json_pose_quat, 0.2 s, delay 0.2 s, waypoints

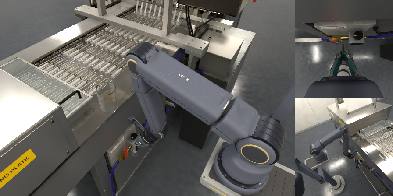R 494 -45 725, 53 0 -85, 0 -100 0, 0. Camera 181 339 1503, 38 -59 -71, -84 -55 1
{"arm": {"position": [0.494, -0.045, 0.725], "rotation": [0.000, -0.961, 0.002, -0.278], "gripper": 0.000}}

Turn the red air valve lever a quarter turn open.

{"arm": {"position": [0.517, -0.028, 0.697], "rotation": [0.001, -0.961, 0.009, -0.278]}}
